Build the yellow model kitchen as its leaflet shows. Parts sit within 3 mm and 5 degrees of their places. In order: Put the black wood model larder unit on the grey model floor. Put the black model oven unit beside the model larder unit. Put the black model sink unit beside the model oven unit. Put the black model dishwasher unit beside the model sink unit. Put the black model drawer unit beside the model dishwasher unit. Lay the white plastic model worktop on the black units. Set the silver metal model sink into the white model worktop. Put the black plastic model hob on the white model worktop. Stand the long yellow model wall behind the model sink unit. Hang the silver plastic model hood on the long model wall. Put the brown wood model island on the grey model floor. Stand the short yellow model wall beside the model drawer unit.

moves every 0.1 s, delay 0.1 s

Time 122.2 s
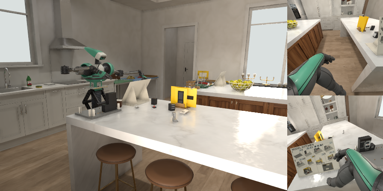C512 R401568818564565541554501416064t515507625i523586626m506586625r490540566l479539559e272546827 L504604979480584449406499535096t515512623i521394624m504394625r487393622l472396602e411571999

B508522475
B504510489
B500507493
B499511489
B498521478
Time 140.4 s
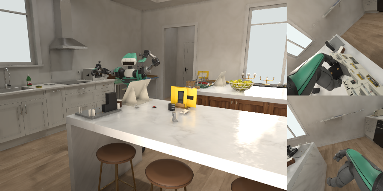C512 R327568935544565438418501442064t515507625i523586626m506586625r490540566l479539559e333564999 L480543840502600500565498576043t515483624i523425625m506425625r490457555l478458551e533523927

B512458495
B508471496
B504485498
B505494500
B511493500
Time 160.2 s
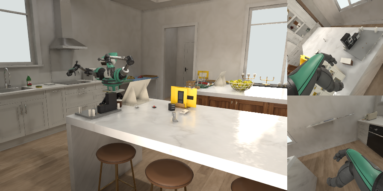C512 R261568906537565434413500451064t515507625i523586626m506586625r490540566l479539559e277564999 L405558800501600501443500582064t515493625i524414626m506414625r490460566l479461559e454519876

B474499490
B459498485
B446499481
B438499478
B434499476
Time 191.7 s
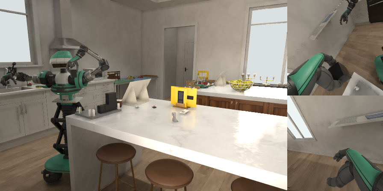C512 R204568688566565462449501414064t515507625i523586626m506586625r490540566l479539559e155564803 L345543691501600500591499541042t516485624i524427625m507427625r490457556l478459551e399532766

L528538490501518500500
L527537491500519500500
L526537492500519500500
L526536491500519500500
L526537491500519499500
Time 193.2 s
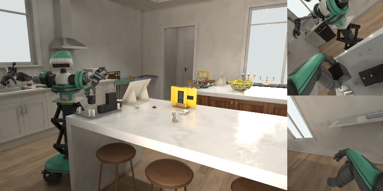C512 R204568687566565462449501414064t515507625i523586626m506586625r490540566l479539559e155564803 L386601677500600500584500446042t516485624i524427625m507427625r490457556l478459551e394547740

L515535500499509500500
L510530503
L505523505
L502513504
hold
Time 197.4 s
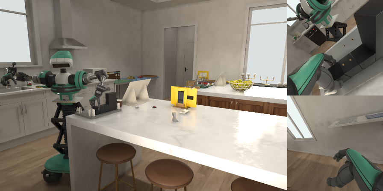C512 R204568687566565462449501414064t515507625i523586626m506586625r490540566l479539559e155564803 L393619680502600501578499437053t516490624i524421625m506422625r490457556l478459551e395553739

L495465500501495499500t499503500m500492500r500502506l501502506
L492468499503489498500r500501504l500501504
L489477498505484497500r500500504l500500503
L488485497506482497500r500500503l500500502e497491501
L488490497506481497500
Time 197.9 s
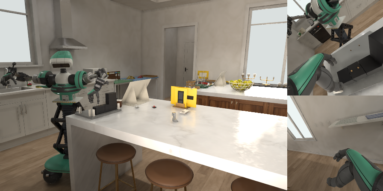C512 R204568687566565462449501414064t515507625i523586626m506586625r490540566l479539559e155564803 L390606679505600506587499450064t515493624i524414625m506414625r490459563l478460557e395548741

L488490497506481498500r500500502l500500501
L488489498506481498500r500500502l500500501
L488490498506480499500r500501501
L488490498506480499500r500501501
L488490497506481500500
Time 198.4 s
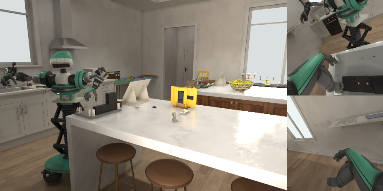C512 R204568687566565462449501414064t515507625i523586626m506586625r490540566l479539559e155564803 L384601678504598518598499483064t515493624i524414625m506414625r490460566l478460559e395546743

L489490497506481500500
L489490497506481500500e505502507
L489490498506481500500e506502508
L489490498506481501500e506502509
L489490498506481502500e508507509
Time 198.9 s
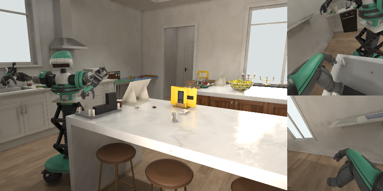C512 R204568687566565462449501414064t515507625i523586626m506586625r490540566l479539559e155563803 L377595677496595530598498519064t515493624i524414625m506414625r490460566l478460559e397546746

L489490498506480502500
L490490498506480502500
L490490498505481503500
L490491498505481503500
L490491498505481504500
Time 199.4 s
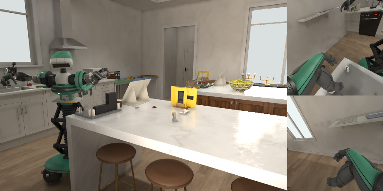C512 R204568687566565462449501414064t515507625i523586626m506586625r490540566l479539559e155563803 L371591676481592535586499551064t515493624i524414625m506414625r490460566l478460559e401549752

L490490498505481504500
L490490499505481504500
L490490499505480504500
L489490499504480505500
L490490499503481505500
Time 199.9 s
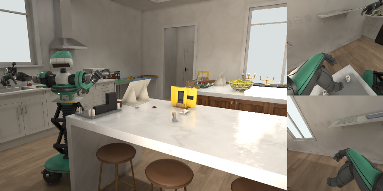C512 R204568687566565462449501414064t515507625i523586626m506586625r490540566l479539559e155563803 L365585675462587533564499577064t515493624i524414625m506414625r490460566l478460559e405553759

L490490500503481506500
L490490500503481506500
L490491500503481506500
L490491500503481506500
L490490500502480506500
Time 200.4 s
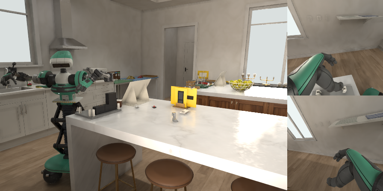C512 R204568687566565462449501414064t515507625i523586626m506586625r490540566l479539559e155563803 L359581675445581521535499594064t515493624i524414625m506414625r490460566l478460559e409566766

L490490500502480506500
L490490500501481507500
L489491501501481507500
L489491501501481506500
L489491501500481506500
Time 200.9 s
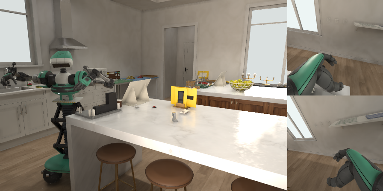C512 R204568687566565462449501414064t515507625i523586626m506586625r490540566l479539559e155563803 L353576674432574501501499600064t515493624i524414625m506414625r490460566l478460559e409580770

L489490501499481506500
L489492501499482506500
L490493501499485506500
L492494500499488504500
L494495500500491503500
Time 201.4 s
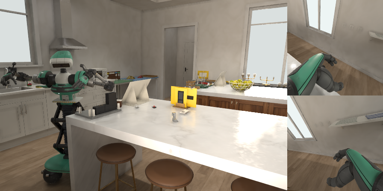C512 R204568687566565462449501414064t515507625i523586626m506586625r490540566l479539559e155563803 L348571673428567479473500596064t515493624i524414625m506414625r490460566l478460559e408586772

L497497501500495502500
L499499501500498501500
hold
hold
R500499500
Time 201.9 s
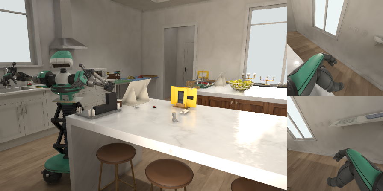C512 R204568687566565462449501414064t515507625i523586626m506586625r490540566l479539559e155563803 L347571673428566476468500595064t515493624i524414625m506414625r490460566l478460559e408586772

R500494501e500493502 L500495500e498501497
R500485501e501482503 L501486501e496498494
R500477501499500500500e501473504 L501476501499500500500e496491493
R500473501e500474501 L500473502e496485493
R500472501e500474500 L500473501e497482494
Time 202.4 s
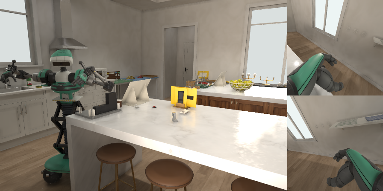C512 R204558688566565461449500414064t515507625i523586626m506586625r490540566l479539559e155555804 L347561674429565475468501595064t515493624i524414625m506414625r490460566l478460559e407583769

R500477500e500476500 L500477499e497483496
R500483499e500477500 L500482499e496486497
R500481499e500476500 L499481499e495486496
R500482499e500473502 L500483499e494488496
R500489499501500500500e501476502 L500489499501500500500e493495496
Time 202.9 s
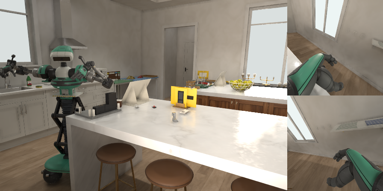C512 R204548687566565461449500414064t515507625i523586626m506586625r490540566l479539559e155543804 L347551673429566476468501595064t515493624i524414625m506414625r490460566l478460559e404575767

L500497500e494502496
hold
hold
hold
hold
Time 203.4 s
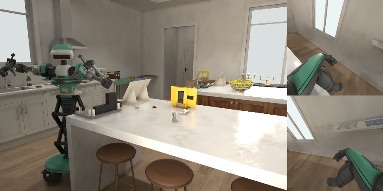C512 R204548687566565462449501414064t515507625i523586626m506586625r490540566l479539559e155539804 L347551673429566476468500595064t515493624i524414625m506414625r490460566l478460559e403576766

B498501500
L500499500 B494503502
R500499501 B488506503
B482509505
B475513507
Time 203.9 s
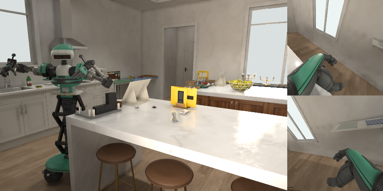C512 R207549690566565463450501413064t515507625i523586626m506586625r490540566l479539559e157539807 L350551677429566476467500595064t515493624i524414625m506414625r490460566l478460559e406575771

B468516509
B462519510
B458522512
B454524513
B450525514
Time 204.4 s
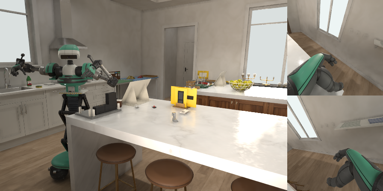C512 R223548706568565465453501412064t515507625i523586626m506586625r490540566l479539559e169539821 L366551698430566473464500593064t515493624i524414625m506414625r490460566l478460559e418575794

B447526514
B445527515
B445528515
B445528516
B445528516
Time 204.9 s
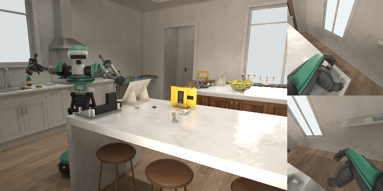C512 R246548732569565469459501409064t515507625i523586626m506586625r490540566l479539559e184539841 L390551733431566469458500591064t515493624i524414625m506414625r490460566l478460559e434575828

B447527515
B450525514
B454523513
B457521512
B462519510
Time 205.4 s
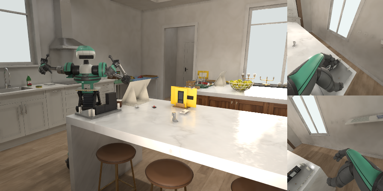C512 R262548752571565472463501407064t515507625i523586626m506586625r490540566l479539559e196539860 L405551759433566466454500589064t515493624i524414625m506414625r490460566l478460559e447575859

B468516508
B475513507
B481510506
B487507504
hold
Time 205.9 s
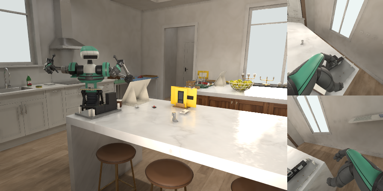C512 R271548764571565474465501406064t515507625i523586626m506586625r490540566l479539559e202539870 L414551774434566464452500588064t515493624i524414625m506414625r490460566l478460559e453575875

L499500498 B497502501
B495505502
B490510503
B486514505
B481518506
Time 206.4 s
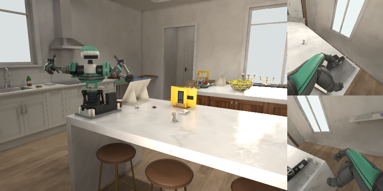C512 R275548766572565475466501406064t515507625i523586626m506586625r490540566l479539559e205539873 L418551778434566464451500587064t515493624i524414625m506414625r490460566l478460559e456575880

B477522508
B473526509
B471528511
B468531511
B466533512
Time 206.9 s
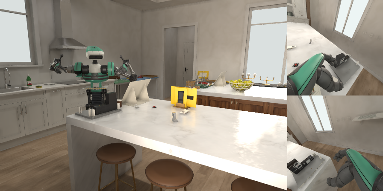C512 R290548779572565477469501405064t515507625i523586626m506586625r490540566l479539559e218539883 L433551795435566461449500586064t515493624i524414625m506414625r490460566l478460559e468575899

B463535512
B462536513
B461538514
B461538514
B460538514
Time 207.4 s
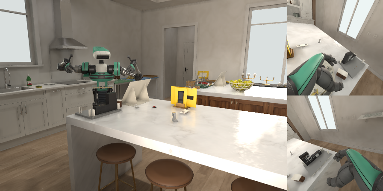C512 R314548800573565481474501404064t515507625i523586626m506586625r490540566l479539559e235539899 L456551824437566458444500583064t515493624i524414625m506414625r490460566l478460559e484575926

B461537513
B463536513
B465534512
B466532512
B469529511
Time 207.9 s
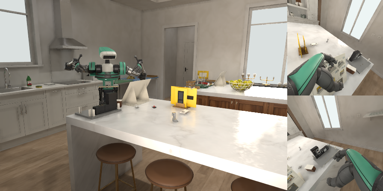C512 R333548818574565484478501403064t515507625i523586626m506586625r490540566l479539559e250539915 L473551848439566456441500581064t515493624i524414625m506414625r490460566l478460559e498575953

B472526510
B476523508
B480520507
B484516506
B488512504
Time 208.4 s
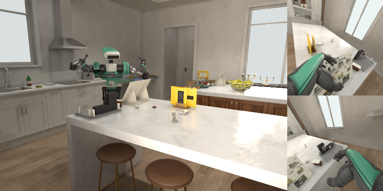C512 R345548831575565486480501402064t515507625i523586626m506586625r490540566l479539559e260539925 L484551865440566454439500579064t515493624i524414625m506414625r490460566l478460559e506575971

B492508502
hold
B498504502
B498508503
B496515504
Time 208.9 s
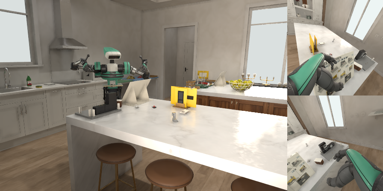C512 R348548833575565487481501402064t515507625i523586626m506586625r490540566l479539559e263539927 L487551868441566453438500578064t515493624i524414625m506414625r490460566l478460559e509575975

B494521505
B492528506
B491533508
B489538509
B488541510
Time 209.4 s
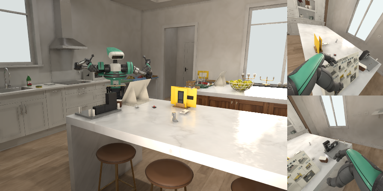C512 R364548840575565488484501401064t515507625i523586626m506586625r490540566l479539559e277539932 L503551878442566452436500577064t515493624i524414625m506414625r490460566l478460559e522575985

B487545511
B486548512
B485550512
B485551512
B485552513
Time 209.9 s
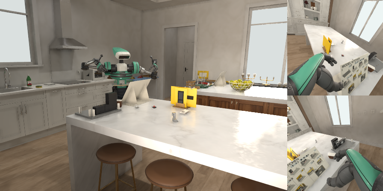C512 R391548852575565491488501401064t515507625i523586626m506586625r490540566l479539559e300539940 L528551896444566450433500574064t515493624i524414625m506414625r490460566l478460559e542575999

B485551513
B486550512
B487547511
B487545511
B488541511
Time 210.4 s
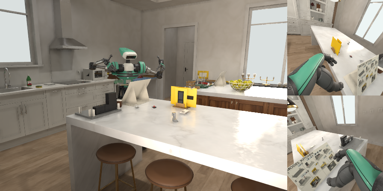C512 R421548867576565495492501400064t515507625i523586626m506586625r490540566l479539559e323539950 L555551917446566447430500571064t515493624i524414625m506414625r490460566l478460559e563575999

B489537509
B491532508
B493526506
B495520505
B496514503
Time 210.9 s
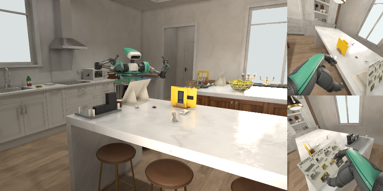C512 R435548875576565496495501400064t515507625i523586626m506586625r490540566l479539559e337539956 L568551928447566446428500569064t515493624i524414625m506414625r490460566l478460559e575575999

B497508502
B500505502
B505509503
B512520506
B518531510
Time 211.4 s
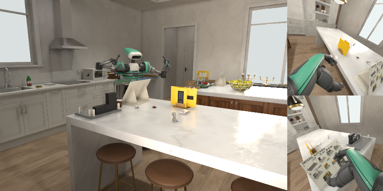C512 R441548875577564497496501400064t515507625i523586626m506586625r490540566l479539559e343539956 L574550930449566445427501568064t515493624i524414625m506414625r490460566l478460559e580575999

B523541513
B527548516
B531555517
B533558519
B534560519
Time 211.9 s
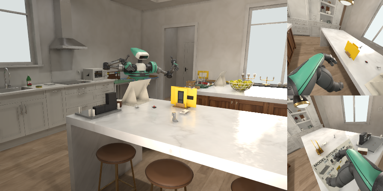C512 R481548871576565502502501400064t515507625i523586626m506586625r490540566l479539559e375539946 L611551934452566442423500564064t515493624i524414625m506414625r490460566l478460559e607575999

B534560520
B533558519
B531554518
B527548515
B523541513
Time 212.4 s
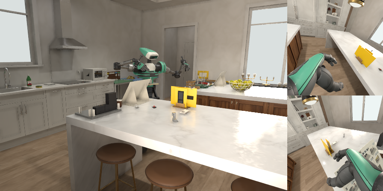C512 R523548869575565507508501400064t515507625i523586626m506586625r490540566l479539559e411539937 L648551939455566439419499559064t515493624i524414625m506414625r490460566l478460559e637575999

B518531510
B512521507
B506510503
B503503502
B506501502
